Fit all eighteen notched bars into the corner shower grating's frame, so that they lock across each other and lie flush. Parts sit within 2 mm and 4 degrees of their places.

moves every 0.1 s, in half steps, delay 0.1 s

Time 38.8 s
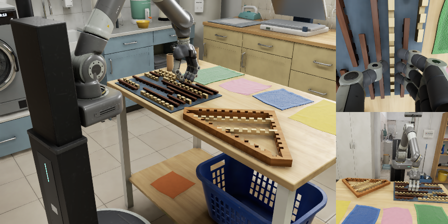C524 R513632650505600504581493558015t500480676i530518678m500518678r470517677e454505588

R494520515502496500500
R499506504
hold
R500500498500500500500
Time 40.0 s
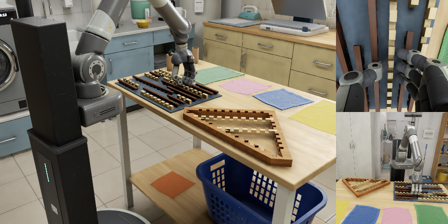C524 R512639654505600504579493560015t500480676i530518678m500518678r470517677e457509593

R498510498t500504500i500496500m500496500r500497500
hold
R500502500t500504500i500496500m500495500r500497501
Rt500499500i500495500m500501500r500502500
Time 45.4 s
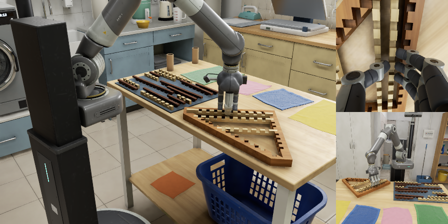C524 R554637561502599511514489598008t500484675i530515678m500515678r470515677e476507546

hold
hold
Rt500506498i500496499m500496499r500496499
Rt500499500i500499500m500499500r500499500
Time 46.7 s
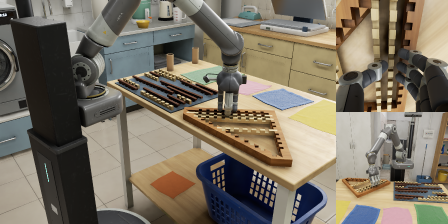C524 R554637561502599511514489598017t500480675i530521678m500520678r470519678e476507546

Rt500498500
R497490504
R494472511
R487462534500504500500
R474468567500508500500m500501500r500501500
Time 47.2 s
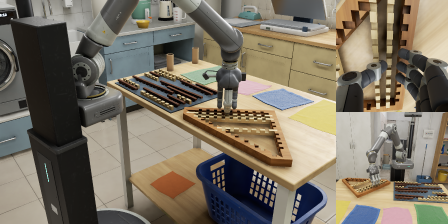C524 R553632565502599511515488598018t500478675i530521678m500520678r470519678e472504547

R463480596500512502500i500499499m500499499r500500501
R455492613498516502500t500504499i500497499m500497499r500498500
R454498620498518500500t500501500i500499500m500499500r500499500
R451500622500518500500t500505499i500497500m500497500r500497499
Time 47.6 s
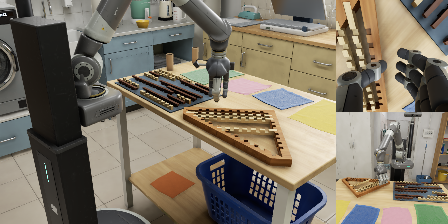C524 R543629589503599510527490596015t500479675i530519678m500518677r470519678e466501557

R451498622500520500500t500500501i500499501m500500501r500499500
R451500622500522500500t500501500i500499500m500499500r500498500
R451500622500522502500t500498501m500501500r500501500
R452500620500522502500t500499501
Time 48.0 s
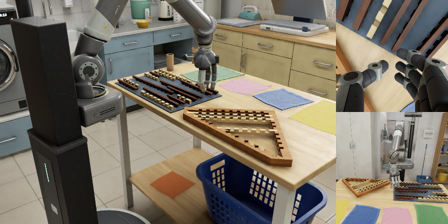C524 R532629616504600509542490590014t500480675i530518678m500517678r470517678e462501569

R451500622500524500500r500501500
R453500622500524500500
R451500622500524502500
R454500620500524500500
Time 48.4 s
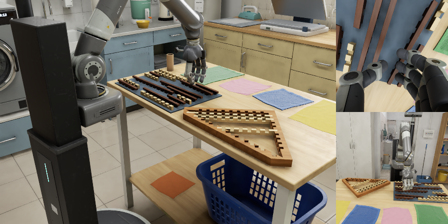C524 R522629643505600507558492581016t500479676i530518678m500518678r470518678e459505583

R451500622500522500500
R451498622500520500500
R453500622500520500500
R451500622500520500500
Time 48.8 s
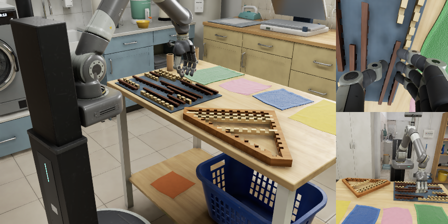C524 R511629670505600505571493570016t500479676i530518678m500518678r470518678e456512598

R454504616500516500500
R457510609502514500500
R465520588502510500500
R478530555502506500500
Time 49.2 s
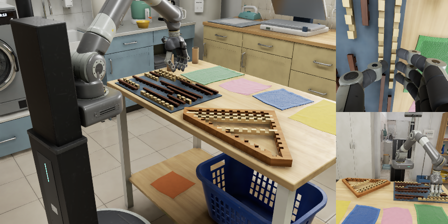C524 R501631694505600503579494562016t500479676i530518678m500518678r470518678e453523613

R492528527
R499512508
hold
R500498498
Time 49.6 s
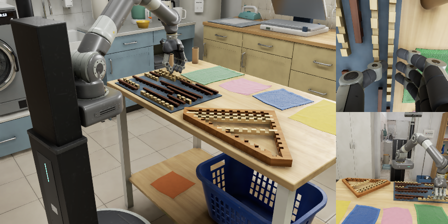C524 R500635698505600504579493561016t500479676i530518678m500518678r470518678e453526616

hold
hold
R502508500
R502518502
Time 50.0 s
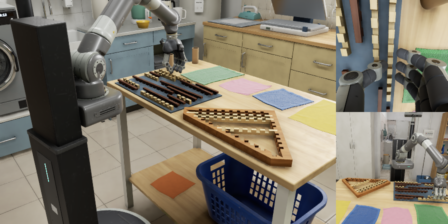C524 R500636698505600504579493561016t500479676i530518678m500518678r470518678e453526616

R502518502
R500514500
R498512498
R498512498
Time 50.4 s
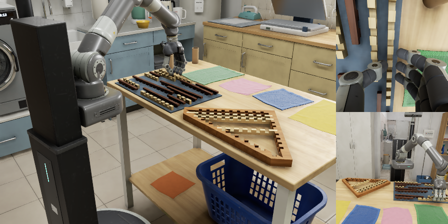C524 R500639698505600504579493561016t500479676i530518678m500518678r470518678e454528617

R498510500
R498508498t500505500i500496500m500496500r500496500
R498504498
Rt500505500i500496500m500496500r500496500
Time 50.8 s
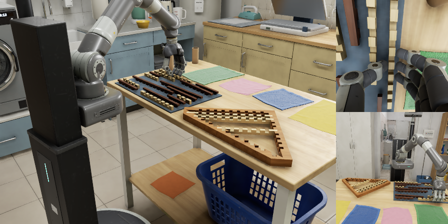C524 R500641698505600504579493561011t500482676i530516678m500516678r470516678e454528617

R500500500t500501500i500501500m500499500r500500501
Rt500506497i500498499m500498499r500498499
Rt500511495i500495498m500495498r500495498
Rt500515493i500492497m500493497r500492496
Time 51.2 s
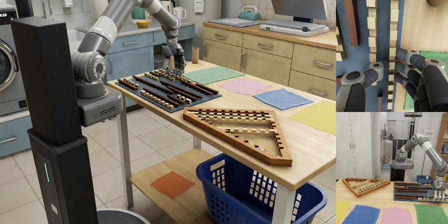C524 R500641698505600504579493561009t500483676i530516678m500516678r470516678e454528617

hold
Ri500492497m500492497
Rt500513495r500493498
hold
R500496500
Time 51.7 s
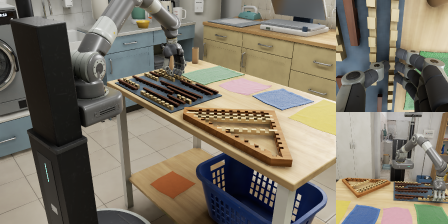C524 R500641698505600504579493561008t500484675i530515678m500515678r470515678e454528617

R500482500
R500464498
R504454486
R510454471500498500500
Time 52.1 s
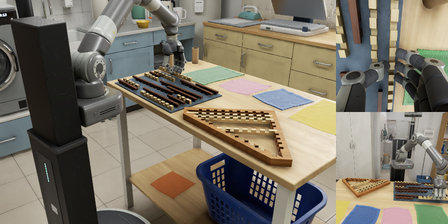C524 R500635697506600505579493561008t500484675i530515678m500515678r470515678e453525615

R525464439500494500500
R536478408500490500500
R543490389500486500500
R546496382498484500500
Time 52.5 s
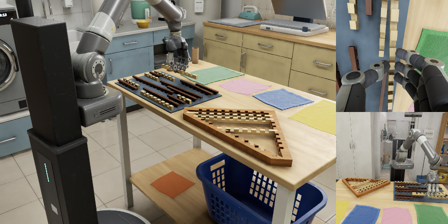C524 R507629678506600506574492566008t500484675i530515678m500515678r470515678e454514602

R549498378498484502500
R549500378498482502500
R549500376500480500500
R547500378500480500500
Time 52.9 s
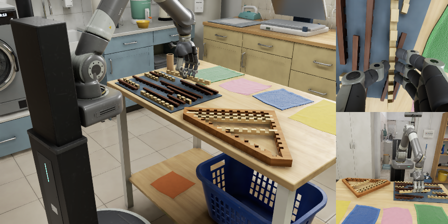C524 R517629654505600506566492575008t500484675i530515678m500515678r470515678e457508591

R547498378498480500500
R549498378498480500500
R548500380500480500500
R547500378500480500500
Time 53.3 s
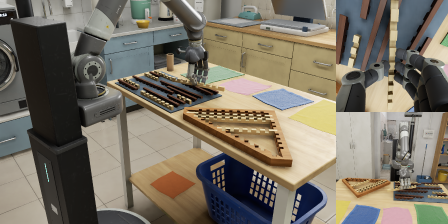C524 R528629627504600507553492585008t500484675i530515678m500515678r470515678e460502576

R549500378498480500500
R549500378498480500500
R547500378498480502500
R549500376500480500500
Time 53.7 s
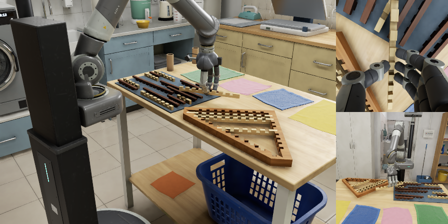C524 R540629596503600508537492593008t500484675i530515678m500515678r470515678e464501562

R549500378500480500500
R546500380498482500500
R548500380498482500500
R546500380500484500500
